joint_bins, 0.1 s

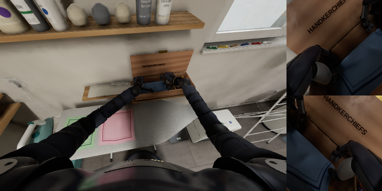R joints 29 22 -25 76 47 -35 -19, 686 -166 1021, 38 20 -90, 80 42 43, 23, tips 15 28 124, 24 66 126, 6 66 125, -10 40 66, -22 39 59. L joints 35 12 -54 83 -13 -52 56, 651 11 1020, 42 -6 -91, -90 13 -42, 23, tips 15 -28 124, 24 -66 125, 7 -66 125, -10 -40 66, -22 -39 60. Torso joints 900. Base. Head 0 54. Camera 123 0 1601, 58 0 -81, 0 -100 0

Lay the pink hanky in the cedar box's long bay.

128 128 128 129 127 127 129 59 128 128 128 128 128 128 128 128 128 128 128 128 128 128 128 128 128 128 129 129 127 127 62 128 128 128 128 128 128 128 128 128 128 128 128 128 128 128 128 128 128 128 128 128
